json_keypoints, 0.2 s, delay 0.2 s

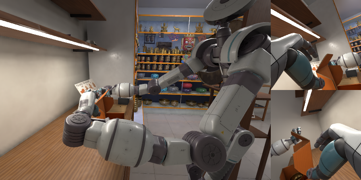R 776 -168 1019, -40 82 -42, 62 58 53, 71, tips 22 12 153, 30 103 155, 6 104 155. L 738 161 1089, 0 -88 -47, -30 45 -84, 69, tips 21 -14 153, 30 -103 155, 6 -103 155. Base. Camera 528 796 1316, 1 -98 -22, -100 -2 3
{"right": {"points": [824.2, -266.3, 1068.6, 747.5, -194.9, 994.4, 804.0, -142.1, 1043.1], "thumb": [21.8, 11.9, 153.3], "index": [29.6, 103.4, 154.8], "middle": [6.1, 103.9, 154.6]}, "left": {"points": [737.8, 267.4, 1144.8, 724.3, 181.3, 1051.1, 751.0, 141.5, 1126.0], "thumb": [21.0, -13.5, 153.2], "index": [30.0, -102.8, 154.9], "middle": [5.6, -102.8, 154.5]}, "base": [0.0, 0.0, 0.000]}

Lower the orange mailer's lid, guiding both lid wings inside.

{"right": {"points": [826.6, -221.5, 1068.0, 749.9, -148.5, 995.5, 808.1, -97.0, 1043.1], "thumb": [21.8, 12.0, 153.3], "index": [29.6, 103.5, 154.8], "middle": [6.2, 103.5, 154.6]}, "left": {"points": [738.8, 227.1, 1143.3, 724.6, 141.6, 1049.1, 752.0, 101.3, 1123.8], "thumb": [21.1, -13.3, 153.2], "index": [30.0, -103.0, 154.9], "middle": [5.7, -103.0, 154.5]}, "base": [-0.2, -0.1, 0.000]}
